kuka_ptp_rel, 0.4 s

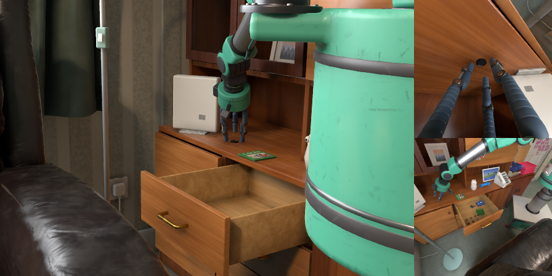R joints -24 97 -5 30 -19 31 3, 1089 421 172, 49 4 -87, -51 83 -25, 46. Torso joints 110. Camera -642 167 574, 95 19 -23, 20 -98 2

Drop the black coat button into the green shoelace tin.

PTP_REL {A1 -0.05, A2 0.02, A3 0.01, A4 -0.07, A5 -0.30, A6 0.09, A7 0.44}
GRIP(36.4)
